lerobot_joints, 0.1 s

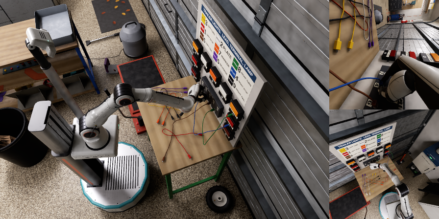R joints -9 41 88 -79 -47 10, 814 273 145, 77 19 -61, -24 97 0, 4, tips 21 49 176, 23 83 178, 9 64 88, -14 61 79, -31 60 72. Torso joints 578. Base. Camera 557 -707 1564, -2 53 -85, 100 -5 -5
{"j1.pos": -9.3, "j2.pos": 40.9, "j3.pos": 87.8, "j4.pos": -78.8, "j5.pos": -47.0, "j6.pos": 10.1, "grip.pos": 3, "thumb_x.pos": 21.3, "thumb_y.pos": 48.7, "thumb_z.pos": 176.2, "index_x.pos": 22.7, "index_y.pos": 83.0, "index_z.pos": 178.4, "middle_x.pos": 9.1, "middle_y.pos": 64.2, "middle_z.pos": 88.4, "ring_x.pos": -14.1, "ring_y.pos": 61.1, "ring_z.pos": 79.2, "little_x.pos": -31.2, "little_y.pos": 59.5, "little_z.pos": 72.3, "t1.pos": 578.1, "forward.pos": 0.0, "left.pos": 0.0, "turn_left.pos": 0.0}

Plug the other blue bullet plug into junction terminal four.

{"j1.pos": -9.2, "j2.pos": 38.1, "j3.pos": 91.7, "j4.pos": -77.6, "j5.pos": -47.1, "j6.pos": 8.5, "grip.pos": 7, "thumb_x.pos": 21.3, "thumb_y.pos": 44.1, "thumb_z.pos": 176.2, "index_x.pos": 21.7, "index_y.pos": 89.6, "index_z.pos": 177.3, "middle_x.pos": 9.1, "middle_y.pos": 62.7, "middle_z.pos": 94.4, "ring_x.pos": -14.1, "ring_y.pos": 59.1, "ring_z.pos": 84.2, "little_x.pos": -30.7, "little_y.pos": 57.0, "little_z.pos": 75.8, "t1.pos": 578.2, "forward.pos": 0.0, "left.pos": 0.0, "turn_left.pos": 0.0}
